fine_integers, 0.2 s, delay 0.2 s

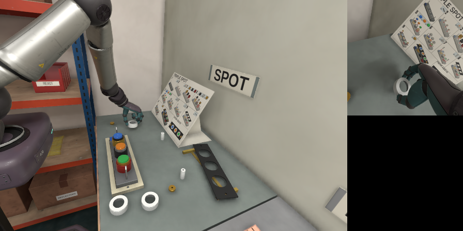R 458 312 46, -3 -1 -100, 97 23 -3, 45, tips 15 17 124, 24 76 125, 7 77 125, -10 40 60, -21 40 55. Base. Camera 320 -479 472, 40 81 -43, 91 -40 7
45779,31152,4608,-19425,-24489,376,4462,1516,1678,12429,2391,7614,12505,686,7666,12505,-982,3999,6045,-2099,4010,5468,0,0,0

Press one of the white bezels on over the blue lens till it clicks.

42973,21941,9032,-17459,-25330,1332,2967,1896,5624,11100,2159,5537,12002,606,5574,11810,-986,3999,5833,-2124,4086,5202,-10,-8,1
